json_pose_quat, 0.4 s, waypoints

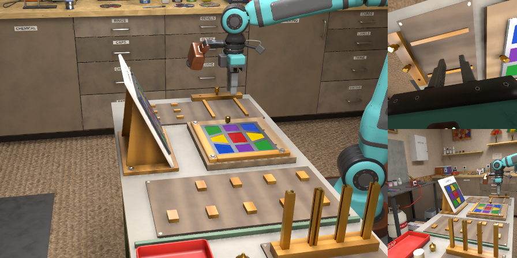R 433 -247 66, 1 1 -100, 28 96 1, 29. Camera 1216 969 571, -43 -80 -41, -89 46 1
{"arm": {"position": [0.433, -0.247, 0.066], "rotation": [0.002, 0.141, 0.990, 0.005], "gripper": 0.029}}

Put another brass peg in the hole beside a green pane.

{"arm": {"position": [0.358, -0.352, 0.057], "rotation": [0.000, 0.140, 0.990, 0.001]}}
